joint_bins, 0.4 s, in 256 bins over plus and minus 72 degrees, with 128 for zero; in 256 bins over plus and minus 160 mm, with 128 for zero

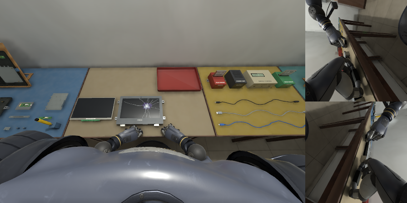R joints -42 20 -21 128 19 -29 -83, 277 -96 3, 70 -8 -71, 11 99 0, 20, tips 18 24 107, 17 72 108, 6 45 63, -10 42 56, -22 41 51. L joints -51 22 -13 130 37 -25 -100, 253 135 5, 71 7 -70, -10 100 1, 19, tips 18 -24 107, 17 -72 108, 6 -45 63, -10 -42 56, -22 -42 51. Torso joints 757. Base. Head 5 62. Camera 114 6 649, 47 4 -88, 9 -100 0

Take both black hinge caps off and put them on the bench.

128 128 128 127 128 129 128 78 126 118 130 127 138 131 128 128 130 128 127 129 127 127 129 128 128 128 127 128 128 128 76 127 138 130 127 119 131 128 128 130 128 129 130 128 129 129 128 128 128 128 128 128
